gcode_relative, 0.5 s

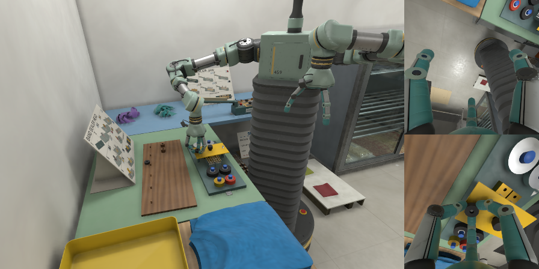R 392 -349 84, 1 0 -100, -66 75 0, 21, tips 0 -18 146, 16 8 145, -16 9 146. L 435 122 361, 0 0 -100, 0 -100 0, 142, tips 0 82 147, 71 -41 147, -71 -41 147. Base. Camera 1268 94 674, -80 -38 -46, -41 91 -4

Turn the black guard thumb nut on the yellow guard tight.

T1 G91 G1 X-0.3 Y-0.3 Z-0.1 A0.1 B0.1 C-55.7 S6.1
